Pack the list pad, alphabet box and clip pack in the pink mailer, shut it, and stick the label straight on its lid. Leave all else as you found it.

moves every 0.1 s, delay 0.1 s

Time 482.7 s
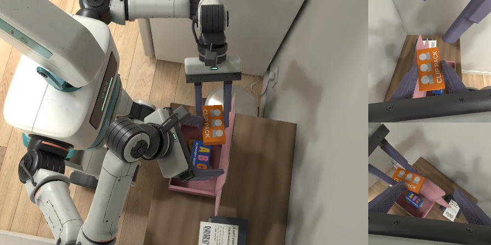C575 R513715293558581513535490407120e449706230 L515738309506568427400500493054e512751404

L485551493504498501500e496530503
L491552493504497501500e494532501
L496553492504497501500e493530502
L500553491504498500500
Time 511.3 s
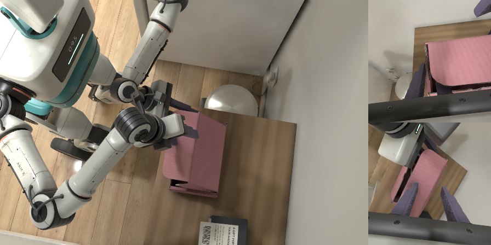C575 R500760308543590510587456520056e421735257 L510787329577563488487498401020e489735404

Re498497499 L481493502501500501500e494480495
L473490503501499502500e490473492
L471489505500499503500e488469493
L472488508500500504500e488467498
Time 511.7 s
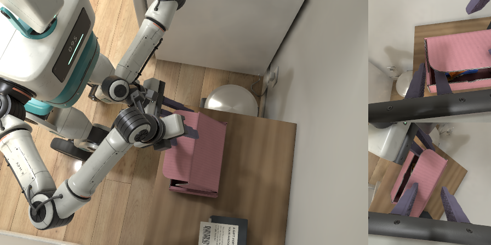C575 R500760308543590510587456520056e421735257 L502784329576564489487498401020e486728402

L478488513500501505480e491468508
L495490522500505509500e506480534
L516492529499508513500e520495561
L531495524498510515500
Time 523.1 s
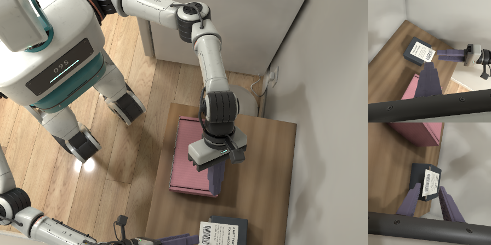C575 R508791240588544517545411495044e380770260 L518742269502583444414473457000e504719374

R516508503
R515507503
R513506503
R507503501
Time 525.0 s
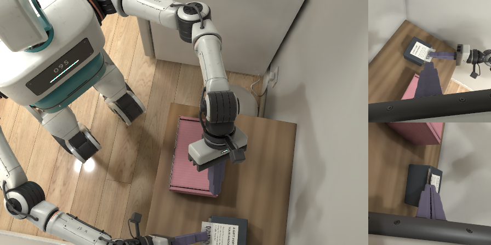C575 R516795242588544517545411495000e390770265 L518742270501583444414473457000e504719374

R503482500
R504476500
R504475500
R504473500
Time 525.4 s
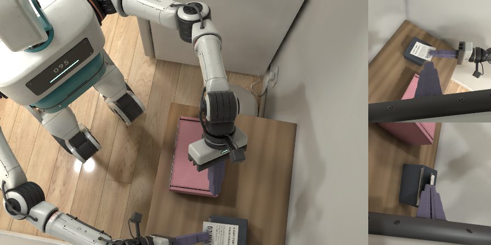C575 R517788242588544517545411495000e391766264 L518742270501583444414473457000e504719374

R504474501
R500475506
R495477514499501502500 L500501501
R487481526499502503500 L500506507500501498500
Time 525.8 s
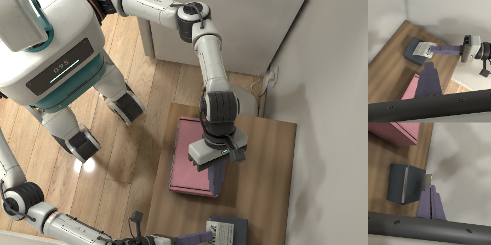C575 R518777243588544517545411495000e392761263 L518742270501583444414473457000e504719374

R481486538499502503500 L501512515499502497500
R479497545500501501500 L502520524499504495500
R481504548 L503527531499505493500
R485507551501499499500 L503531535498506491500
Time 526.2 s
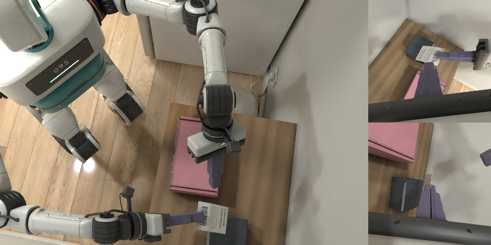C575 R511771258587547514548412495000e380759257 L519747276504582443411476460000e510723382

R490505553 L502531538498506491500
R495503553501499499500 L501531538499506491500
R497502552501499499500 L501532536499507491500
R498501551501499499500 L500533532499507492500
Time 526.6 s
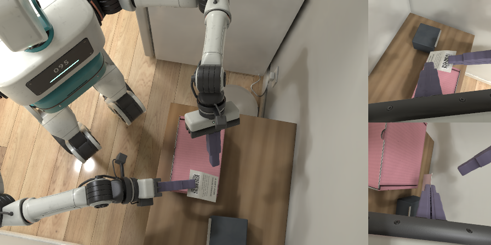C575 R506773280588546514547412495000e375761256 L520761292510579440406488468000e518732403

R500501547 L500533526499506493500
R500500535501500499500 L500527517500504494500
R500500523 L501519509500503497500
R500500511 L500509503500501499500
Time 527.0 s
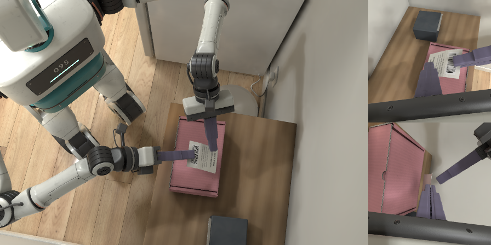C575 R505774300588544515545411495000e380764258 L520775303514577438403499476000e519739418

hold
L500500500
hold
hold
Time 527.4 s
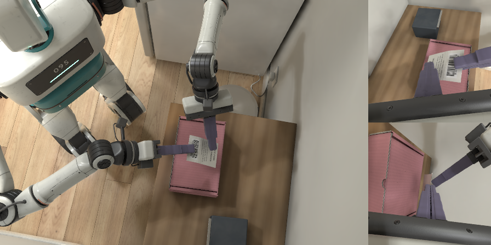C575 R505774303588544515545411494000e382765259 L520777304515577437403500477000e519740420

hold
R500509500
R499517500 L500501499
R497520501 L501507497
R495519501 L501514495
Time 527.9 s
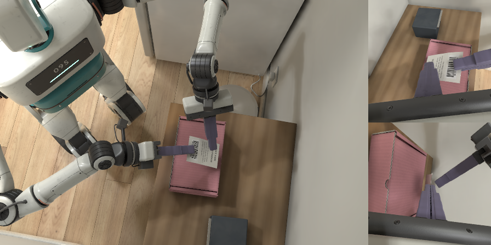C575 R505777303588544515545411494000e381767259 L520777304514577437403500477000e519740419

R494517501 L501518494
R493515501 L501520493
R493514501 L501520494
R495513500 L501519496e500502497
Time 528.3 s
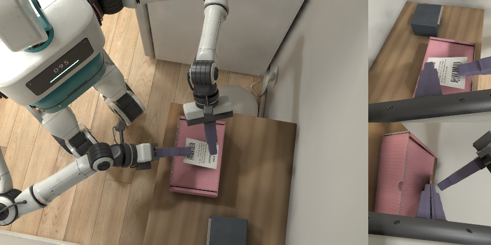C575 R503785303589544515545411494000e377772260 L521784301514577438403500477000e519743418

R496512500 L501517498e500501499
R497510501500500500514 L501514499e500504499
R498505501 L500511500
L500507500
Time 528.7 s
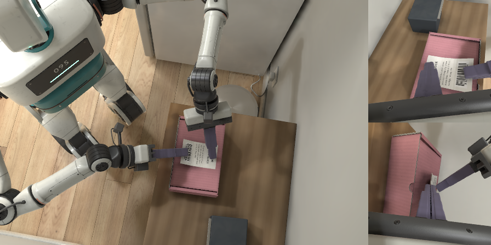C575 R501790303589544515545411494000e375775260 L521792300514577437403500477000e519744417

hold
hold
hold
hold
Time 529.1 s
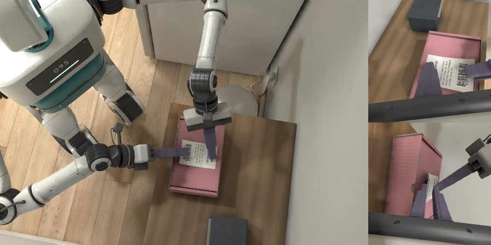C575 R501790303589544515545411494014e375775260 L521793300515576437403500477000e519745417

hold
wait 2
R493500500
R485500501
R480500502
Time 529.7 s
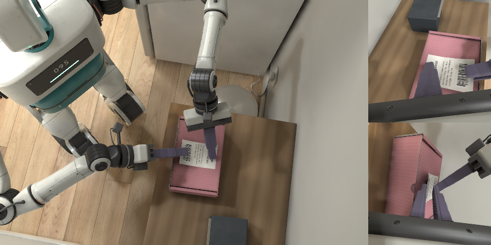C575 R499790304589544515545411494014e374775260 L521793300515576437403500477000e519745417

R479500503
R479503503
R481506502
R488513502
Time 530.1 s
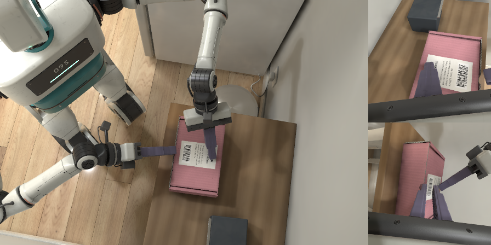C575 R490790305589544515545411494014e366777259 L521793300515576437403500477000e519745417

R496520501
R500523500
R502520500
R504513500 L495503501
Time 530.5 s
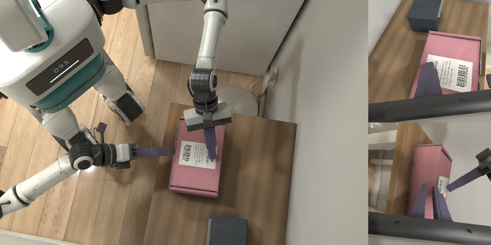C575 R487798305589544515545411494014e362781260 L521793300515576437403500477000e519745417

R507507500 L489504502
L484504502
L483504502
L481504502
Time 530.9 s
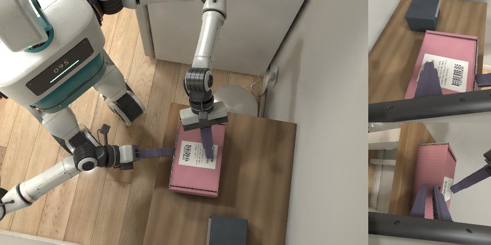C575 R489801305589544515545411494014e363783261 L518793301515576437403500477000e519745417

L481504502
L482503502
L482503502
L482503502
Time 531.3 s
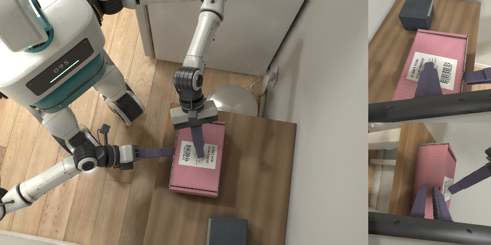C575 R489801305589544515545411494014e363783261 L511793301515576437403501477000e519745417

L482503502
L482503502
L482503502
L484503502
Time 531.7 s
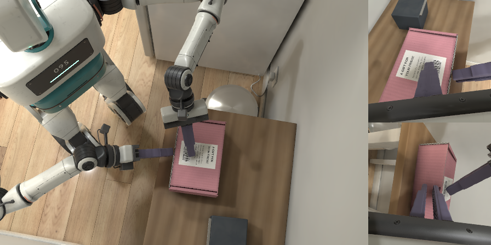C575 R489801305589544515545411494014e363783261 L504793302515576437403500477000e520745415

L485503502
hold
L495502501
hold
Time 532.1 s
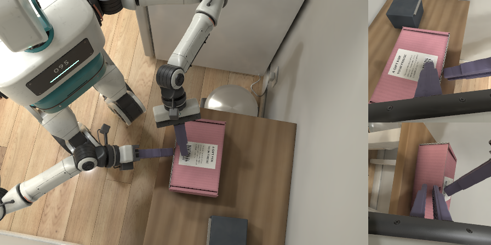C575 R489801305589544515545411494014e363783261 L499793303515576437403500477000e520745414

hold
R494500500 L499495501
R487498501500500500536 L499486502501501500540
R479491500e481491495 L499474504500500500540
